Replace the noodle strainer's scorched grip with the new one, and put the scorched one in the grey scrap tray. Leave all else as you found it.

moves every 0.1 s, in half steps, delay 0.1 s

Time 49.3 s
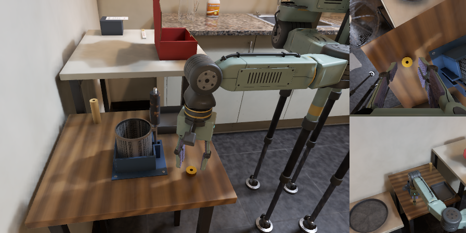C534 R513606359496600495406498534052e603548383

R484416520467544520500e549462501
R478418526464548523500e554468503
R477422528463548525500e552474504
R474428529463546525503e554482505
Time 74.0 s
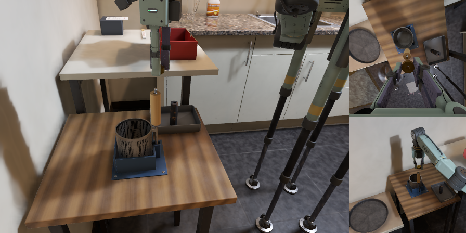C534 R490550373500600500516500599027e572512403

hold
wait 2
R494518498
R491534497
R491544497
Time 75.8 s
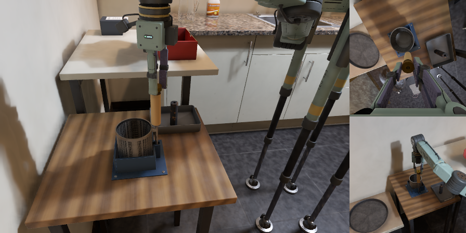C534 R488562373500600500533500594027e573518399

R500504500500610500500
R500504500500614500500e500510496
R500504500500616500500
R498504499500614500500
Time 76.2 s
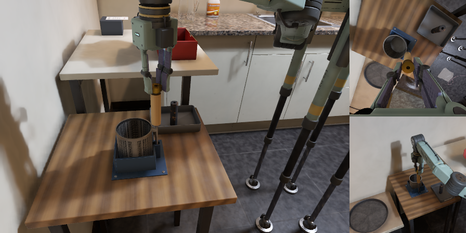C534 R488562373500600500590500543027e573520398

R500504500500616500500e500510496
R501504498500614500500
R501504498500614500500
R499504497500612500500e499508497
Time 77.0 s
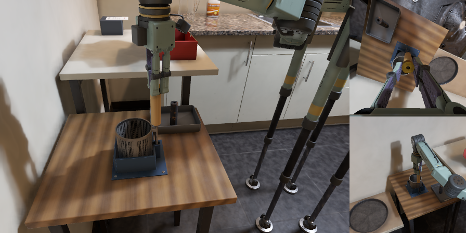C534 R488562373500600500534500406027e572524397

R499506497500614500500
R499506497500612500500e499508497
R498506499498612499500
R498506499498612499500
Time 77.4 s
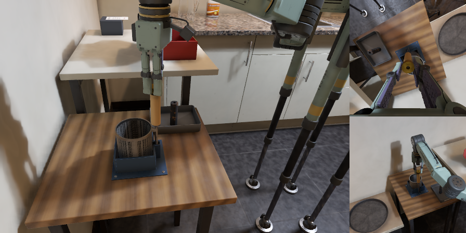C534 R488562373500600500453500412027e572525397

R499506497500612500500e501506498
R499506497500614500500
R499506497500614500500
R498506499500614500500e501508498
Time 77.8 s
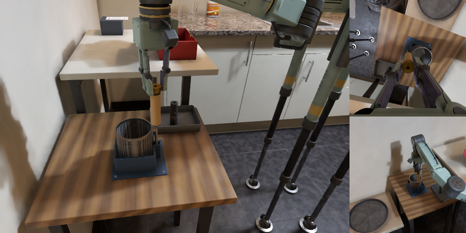C534 R489562373500600500403500475027e572527396

R498506499500614500500
R498506499500612500500e498504499
R498504499500612500500
R498506499500610500510
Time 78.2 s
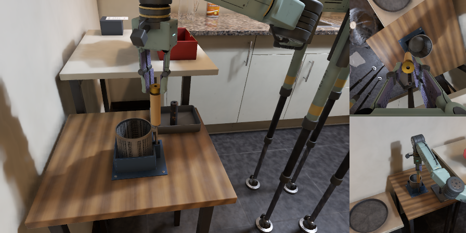C534 R488562373500600500416500554027e572528396

R498506499500584500509e503506499
R500504500500554500500
R500498500500526500500
hold
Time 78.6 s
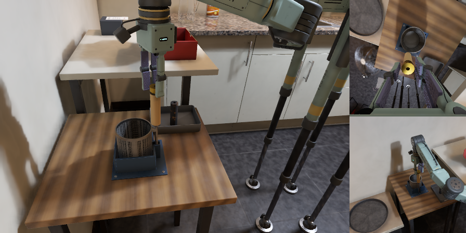C534 R488563373500600500455500589037e571529396

R500500500
hold
hold
hold
R500500500500484500500
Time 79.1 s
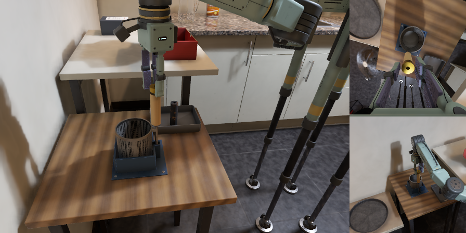C534 R488563373500600500457500590037e571529396

R500500500500464500500
R500500500500430500500e502494501
R500500500500400500500
R500500500498384499500e499492502
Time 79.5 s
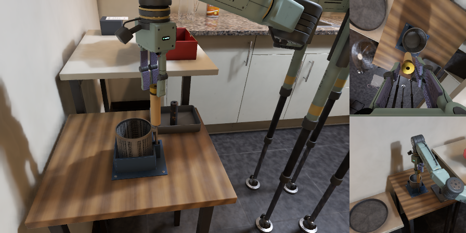C534 R488563373500600500426500568037e572528396

R500500500500384500500
R500500500500384500500e499492502
R501500498500382500500
R500500500500382500500e501492503
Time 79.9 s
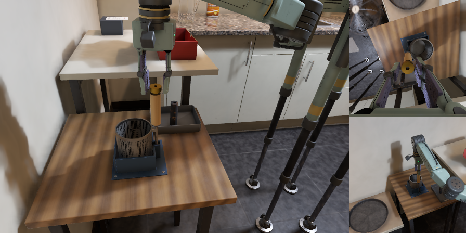C534 R488563372500600500401500489037e572527396

R499500502500382500500
R500500500500380500500e504494501
R500500500500384500500
R500500500500384500500e501490503
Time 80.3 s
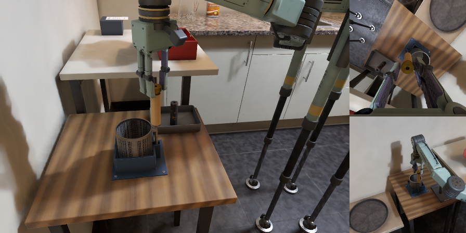C534 R488563373500600500436500423037e572526396

R500500500500384500500
R500498500500380500500e503490503
R500500500500382500500
R500500500500382500500e503490503
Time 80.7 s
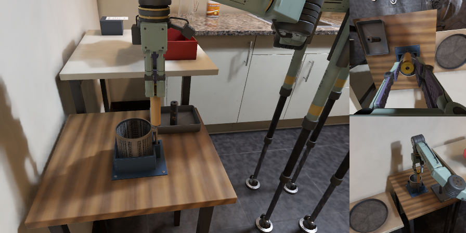C534 R488563373500600500527500404037e572524397

R500500500500382500500
R500498500500382500500
R500500500500382500500e500490504
R500500500500382500500
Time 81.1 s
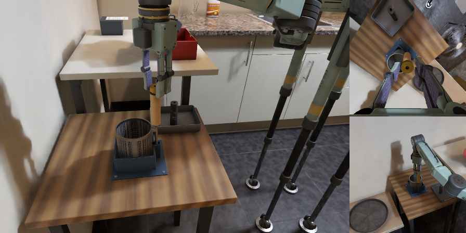C534 R488563373500600500591500458037e572522398

R500498500500384500500e504486506
R500500500499382502500
R500500500499382502500
R500500500500384500500e502488505
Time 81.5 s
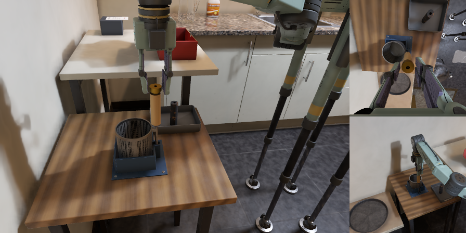C534 R488563373500600500591500542037e573520398

R500500500500382500500
R500498500500382500500
R500500500500388500486e500488506
R500500500500414500500
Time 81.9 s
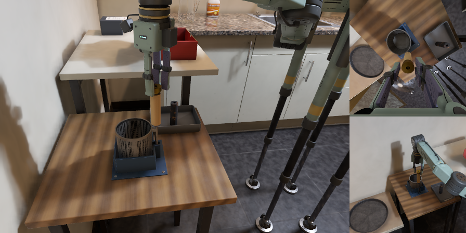C534 R488563373500600500527500596037e573517399

R500500500500450500500
R500500500500490500500
R500500500500526500500
R500500500500568500500e501504498
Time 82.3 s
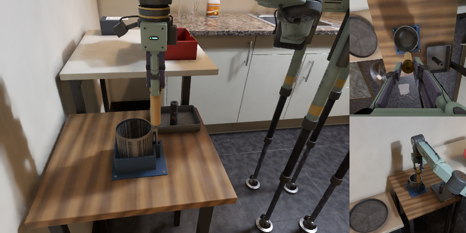C534 R488563373500600500501500600028e573517400

R500500500500600500494
R500500500500616500500e500510496
R500500500500618500500
R500500500500618500500e500510496
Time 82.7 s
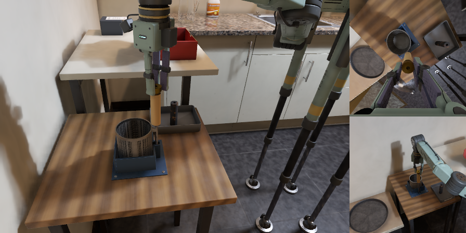C534 R488563373500600500567500575027e573519399

R501500498500618500500
R501500498500620500500e498512495
R500500500500618500500
R500500500500620500500e496506499
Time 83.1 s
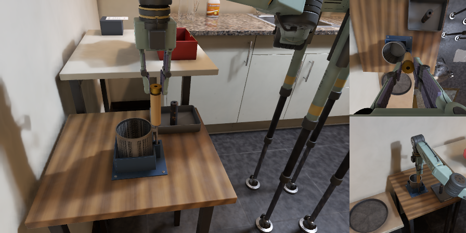C534 R488563373500600500600500509027e573521398

R500500500498616499500
R500500500498620499500
R501500498498616499500e501506498
R501500498500618500500
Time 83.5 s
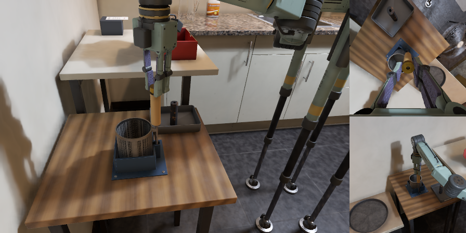C534 R488563373500600500562500422027e573524397

R501500498498616499500
R500500500498618499500e498506499
R500502500498620499500
R500502500498618499500e498504499
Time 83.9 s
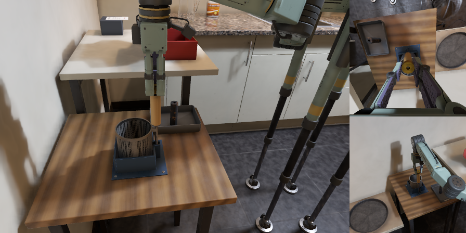C534 R488563373500600500481500402027e572525397

R498500499498616499500
R499500497500616500500e500504500
R501502498500618500500
R500502500499618502500e503504497
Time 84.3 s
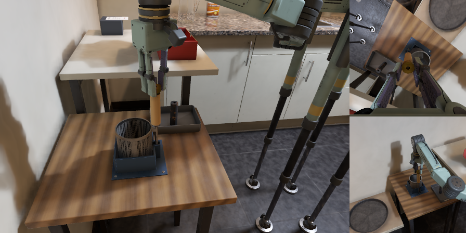C534 R488563373500600501413501451027e572527396

R500502500499616502500
R498500499500618500500
R498500499500618500500e498504499
R500500500500618500500
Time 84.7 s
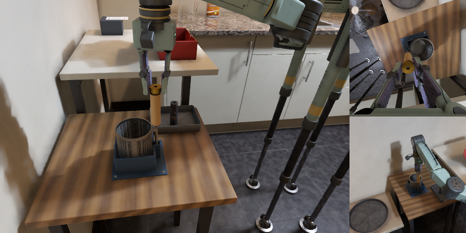C534 R488563373500600500406500533027e571528396

R500500500499614502510
R500500500499586502500e501500498
R500500500500554500500
R500500500500526500500
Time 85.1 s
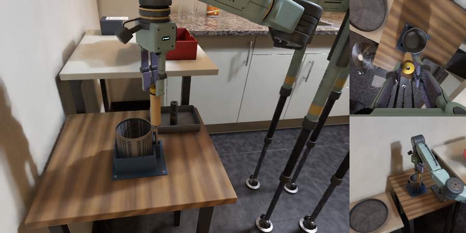C534 R488563373500600500450500587035e572528396

hold
hold
hold
hold
hold
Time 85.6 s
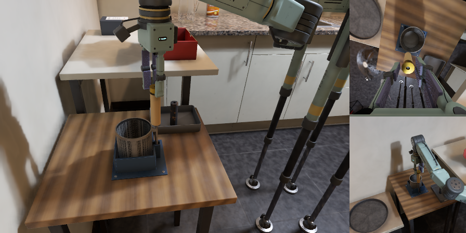C534 R488563373500600500457500590037e572529396

R500500500500484500500
R500500500500464500500
R500500500500430500500
R500500500500400500500e504492501
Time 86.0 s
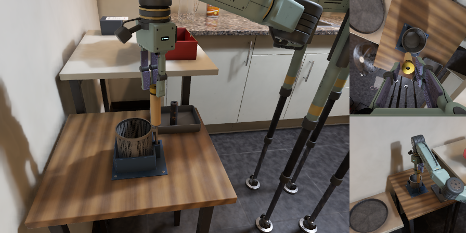C534 R488563373500600500434500575037e572529396

R500500500500384500500
R500498500500384500500
R500500500500384500500e499492502
R500500500500380500500
